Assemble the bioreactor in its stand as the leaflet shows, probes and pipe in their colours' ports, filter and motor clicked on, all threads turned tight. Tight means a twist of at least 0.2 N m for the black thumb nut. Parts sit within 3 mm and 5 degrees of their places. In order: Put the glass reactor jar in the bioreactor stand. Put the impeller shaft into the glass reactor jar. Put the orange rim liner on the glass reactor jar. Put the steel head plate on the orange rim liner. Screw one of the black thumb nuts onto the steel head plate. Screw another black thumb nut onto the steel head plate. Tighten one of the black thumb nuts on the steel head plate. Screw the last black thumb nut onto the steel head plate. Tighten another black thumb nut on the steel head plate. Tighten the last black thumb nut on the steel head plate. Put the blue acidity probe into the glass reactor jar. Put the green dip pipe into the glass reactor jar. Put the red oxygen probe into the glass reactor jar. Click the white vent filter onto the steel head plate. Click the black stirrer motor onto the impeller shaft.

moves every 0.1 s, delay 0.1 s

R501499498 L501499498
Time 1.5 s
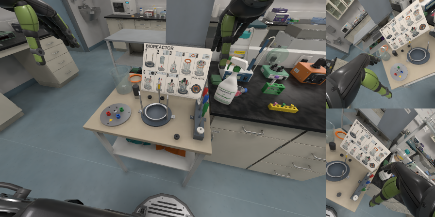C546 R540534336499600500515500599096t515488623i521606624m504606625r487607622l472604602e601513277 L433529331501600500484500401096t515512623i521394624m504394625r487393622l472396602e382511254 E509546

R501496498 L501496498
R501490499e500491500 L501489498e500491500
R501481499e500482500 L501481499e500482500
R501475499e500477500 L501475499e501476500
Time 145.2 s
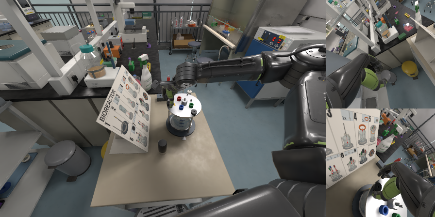C546 R507600360500600500465500593047t518512625i524574625m506574625r490540566l479539559e588534317 L382539301500600500526500403032t515477624i521429625m504430625r488429621l473428609e369547232 E485546

R487500507t501511499m500500501
R490500512t500511499m501501500
R498500514t497508499m501502500
R505499513t496501500m500501500
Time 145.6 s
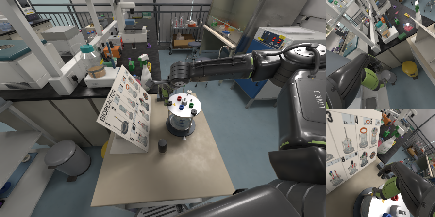C546 R502600363500600500465500594036t520522624i524574625m506573625r490540566l479539559e584535319 L382539301500600500526500403032t515477624i521429625m504430625r488429621l473428609e370547232 E485546

R512498509t496497500
R515498504
R516499498t496495500e510499495
R515501492t495494501e511498494
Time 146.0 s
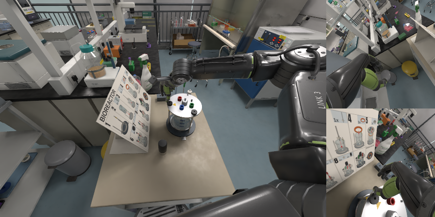C546 R506599367500600500465500594034t518525624i524574625m506574625r490540566l479539559e588535317 L383539301500600500526500403032t515477624i521429625m504430625r488429621l473428609e370547232 E485546

R511501486t495491501
R506501482t497488501
R497501481t501487501
R491500484t504489501
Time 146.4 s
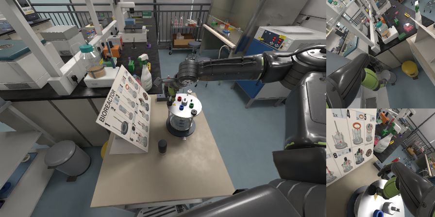C546 R509600362500600501465500594039t510520624i524574625m506576626r490540566l479539559e591535315 L383539301500600500526500403032t515477624i521429625m504430625r488429621l473428609e369547231 E485546

Rt506494501
Rt509498501
Rt507502501m500498499
R500500499t506505501m500499500
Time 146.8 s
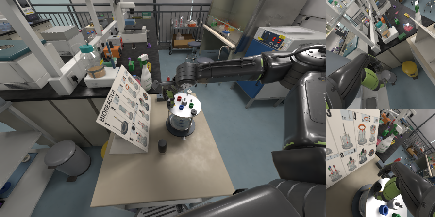C546 R507600360500600500465500594048t513511624i524574625m506575625r490540566l479539559e590535317 L382539301500600500526500403032t515477624i521429625m504430625r488429621l473428609e369547232 E485546

R499500499t504507500
R493500500t504508500
R488500502t504509500
R487500507t504511500
